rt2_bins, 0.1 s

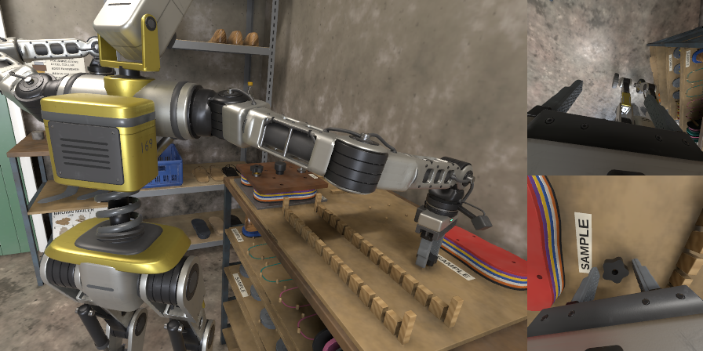R 62 -704 33, 1 0 -100, -76 64 -1, 59. L 331 269 235, 0 0 -100, 0 -100 0, 110. Base. Camera -613 -384 439, 93 11 -35, 15 -99 7

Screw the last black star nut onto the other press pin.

0 128 128 127 128 128 128 119 128 128 128 128 128 128 0 128 128 128
